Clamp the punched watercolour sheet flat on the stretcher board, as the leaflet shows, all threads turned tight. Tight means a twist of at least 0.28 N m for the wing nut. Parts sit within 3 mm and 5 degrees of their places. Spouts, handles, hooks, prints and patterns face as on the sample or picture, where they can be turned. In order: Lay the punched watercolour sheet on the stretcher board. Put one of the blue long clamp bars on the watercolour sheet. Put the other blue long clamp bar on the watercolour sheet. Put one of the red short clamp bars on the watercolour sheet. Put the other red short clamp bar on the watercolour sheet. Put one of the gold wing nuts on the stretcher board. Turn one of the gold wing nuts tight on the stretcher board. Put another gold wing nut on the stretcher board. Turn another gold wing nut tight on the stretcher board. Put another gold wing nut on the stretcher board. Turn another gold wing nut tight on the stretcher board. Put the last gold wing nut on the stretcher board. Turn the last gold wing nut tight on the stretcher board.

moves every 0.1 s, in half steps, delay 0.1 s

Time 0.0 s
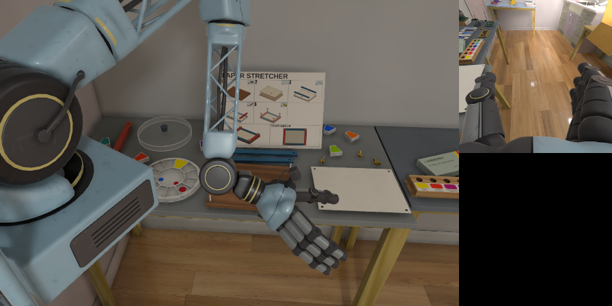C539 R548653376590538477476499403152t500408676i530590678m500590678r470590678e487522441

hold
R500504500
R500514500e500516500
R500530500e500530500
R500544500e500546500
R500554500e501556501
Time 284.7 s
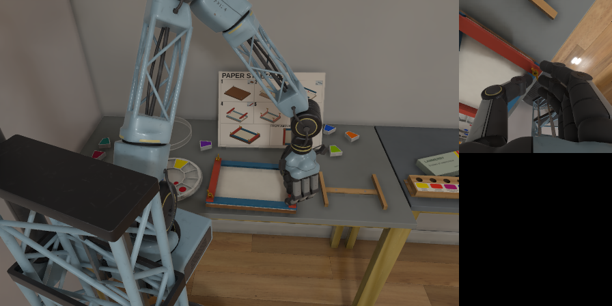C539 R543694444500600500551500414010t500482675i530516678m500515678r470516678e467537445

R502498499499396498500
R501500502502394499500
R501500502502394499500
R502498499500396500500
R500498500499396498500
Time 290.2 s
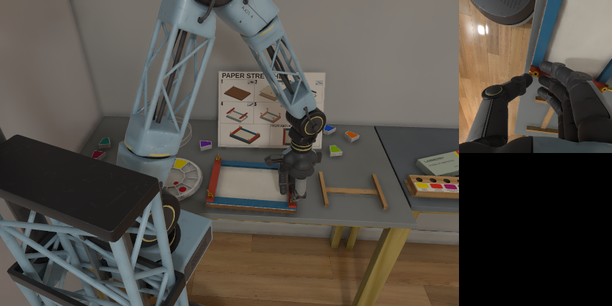C539 R543694445500600500481500598011t500482676i530516678m500516678r470516678e482530418

R500524500500482500500
R500530500500538500500
R500518500500578500500
R500504500502600499500e484504535
R499498498502606499500
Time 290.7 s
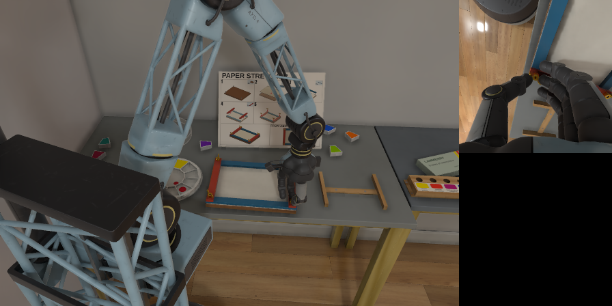C539 R544698445500600500495500600011t500482676i530516678m500517678r470516678e485531420

R500500500501606502500
R500500497501606502500t500499500
R499500498500606500500m500499500
R499500498500604500500e475510544
R500500500498604501500
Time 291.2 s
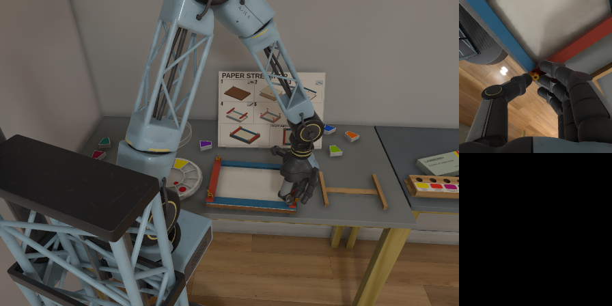C539 R544698444500600500583500556013t500481676i530516678m500517679r470516678e479533430

R500500500498604501500t500501500m500498499
R499500498500604500500t500501500
R499502498500606500500m500498499
R499502498500606500500
R498500501500604500500
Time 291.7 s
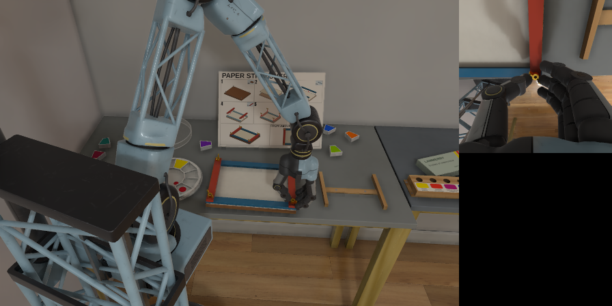C539 R544698444500600500597500475011t500481676i530516678m500516678r470516678e474536439

R497500500500604500500e471522552
R500500500501604502500
R500500500500606503500
R499500498498606501500
R498500501498582501500
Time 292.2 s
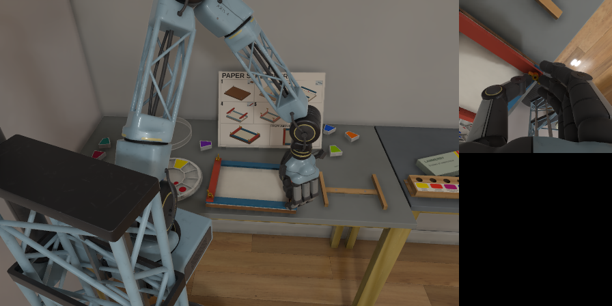C539 R543698444500600500537501407012t500481676i530516678m500516678r470516678e468541451

R498500501500542500500t500501499e484516525
hold
hold
R500500500
R500492500500490500500
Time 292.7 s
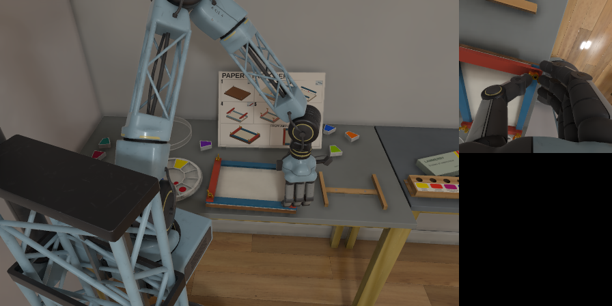C539 R543698444500600500510500401011t500482676i530516678m500516678r470516678e464545457

R500476500500476500500
R500470500500450500500
R502482499500422500500
R502496499499402498500m500501500
R502500499500396497500
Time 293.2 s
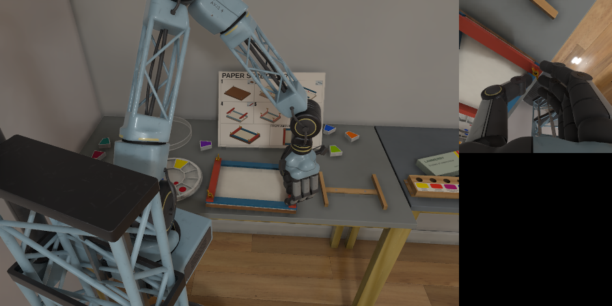C539 R543694444500600500550500413010t500482675i530516678m500515678r470516678e464540450

R500498500502394499500
R502498499500394500500
R502500499500396500500e523484460
R500500500500396500500
R500500500500396500500
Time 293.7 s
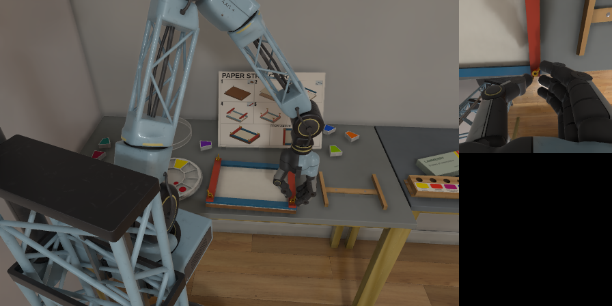C539 R544694444500600500599500489011t500482675i530516678m500516678r470516678e471534437

R501498502500396500500
R501498502502396499500
R501500502502394499500
R500500500500394500500
R500500500500396500500
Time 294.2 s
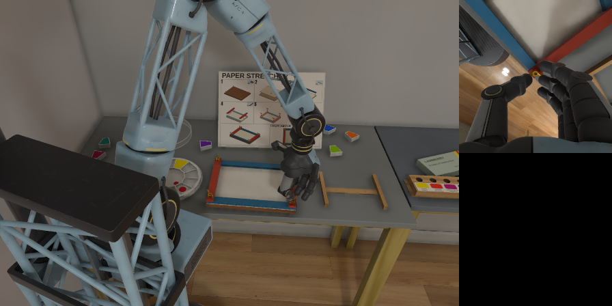C539 R544694444500600500561500580011t500482675i530516678m500516678r470516678e478531425

R500498500500396500500
R500498500500396500500
R498500501500394500500
R498500501500396500500
R500508500500426500500
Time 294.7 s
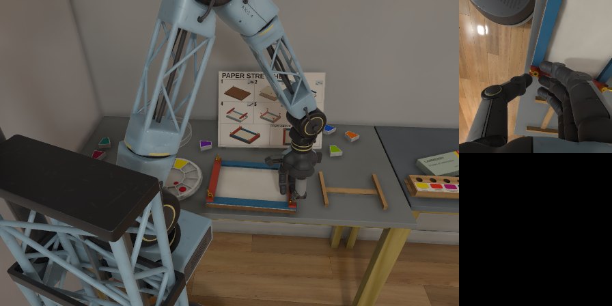C539 R543694445500600500481500598011t500482675i530516678m500516678r470516678e482530419

R500524500500482500500e515510514
R501530502500538500500
R500520500500578500500
R500504497502600499500
R499500498500606500500
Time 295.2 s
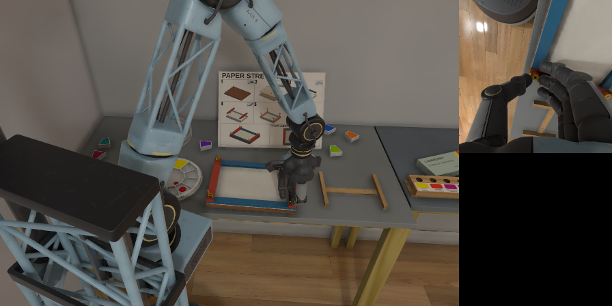C539 R544699445500600500495500600012t500482675i530516678m500517678r470516678e484532421

R500500500500606500500m500499500
R500500500500604500500e477508540
R499500498500604500500t500500501
R500500500500606500500
R502500499500606500500m500498500
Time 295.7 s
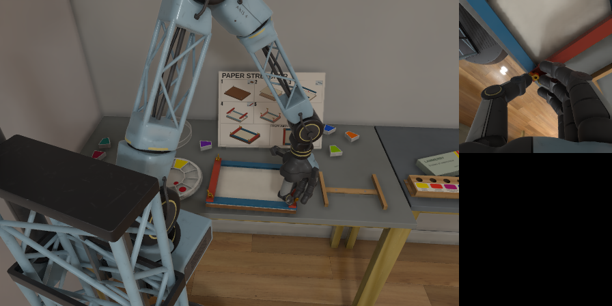C539 R544698444500600500577500563012t500481676i530516678m500517678r470516678e479533430

R499500498501604502500
R499500498501604502500e475516546
R499502498498606501500
R498502501498606501500m500498500
R497500500500604500500t500501499
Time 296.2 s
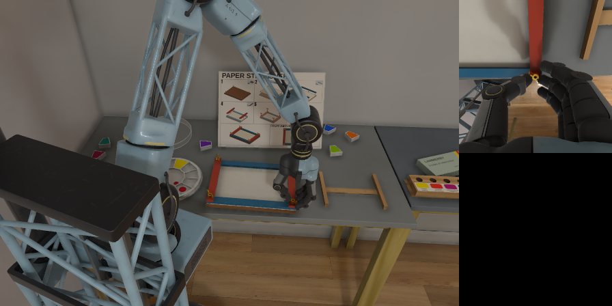C539 R544698444500600500597500475012t500481676i530516678m500516678r470516678e473537441

R499500498500604500500
R498502501498604501500
R498502501498604501500m500499499
R500500500500606500500e470534557
R500492500500574500500
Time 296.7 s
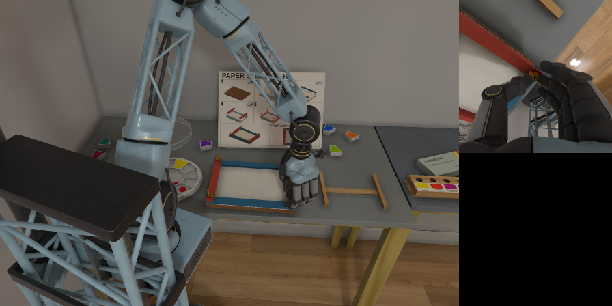C539 R543698444500600500538500408011t500482676i530516678m500516678r470516678e466543453

R500476500500518500500m500499499
R499470498500462500500
R499480498500422500500
R501496502500400500500m500501500
R504500499500394500500
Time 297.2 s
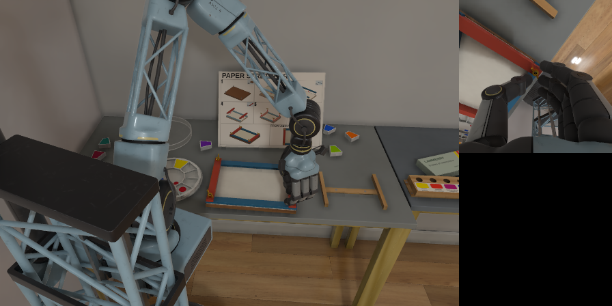C539 R543694444500600500550500413010t500482676i530516678m500515677r470516678e463541452

R502500499500394500500e526476451
R500500500502396499500
R500500500502396499500
R502498499500396500500
R501498502500394500500
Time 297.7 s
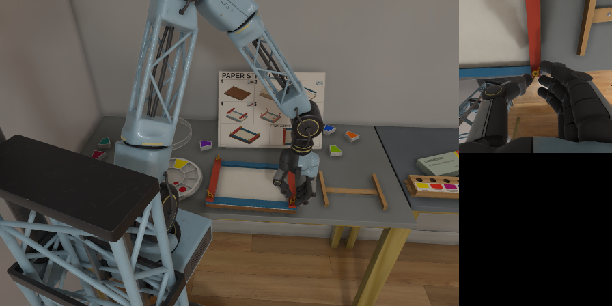C539 R544694444500600500599500489011t500482676i530516678m500516678r470516678e470535439

R500500503500394500500
R500498500502396499500e518488464
R502500499502396499500
R500500500500396500500
R500500500500396500500
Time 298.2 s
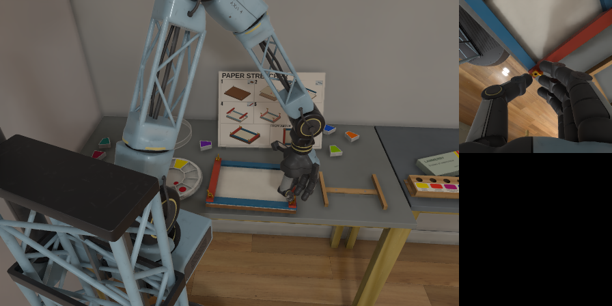C539 R544694444500600500568500573011t500482676i530516678m500516678r470516678e476531429

R501498502499396498500
R501498502499394498500
R500500500500394500500
R498500501500396500500
R500508500500428500500
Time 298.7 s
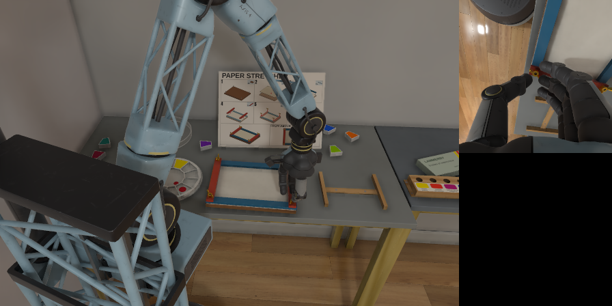C539 R544694445500600500481500598011t500482676i530516678m500516678r470516678e481530420

R500524500500482500500
R500530500501538502500
R500520500501578502500e498512537
R499504498500598500500
R499500498500606500500
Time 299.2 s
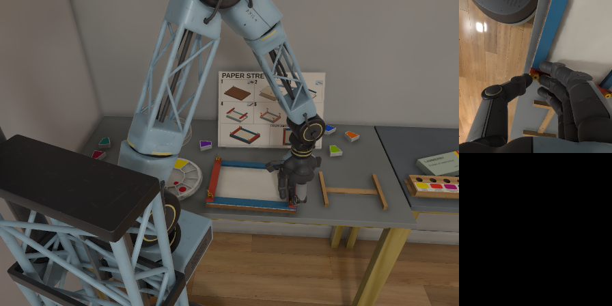C539 R544699445500600500495500600011t500482676i530516678m500517678r470516678e484532422

R500500497500606500500
R499500498500606500500
R500500500500604500500m500499500
R500500500500604500500e476512545
R500500500500604500500
